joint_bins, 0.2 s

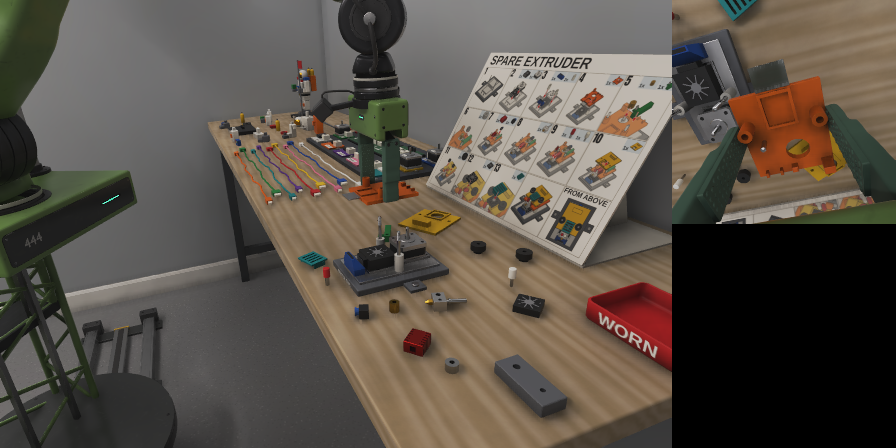R joints -2 35 115 1 30 -30, 765 26 94, 0 1 -100, -51 86 1, 75. Torso joints 597. Base. Camera 846 -644 317, -21 90 -38, 98 20 -7

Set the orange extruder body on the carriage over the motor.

141 129 119 128 135 115 175 128 128 128 128
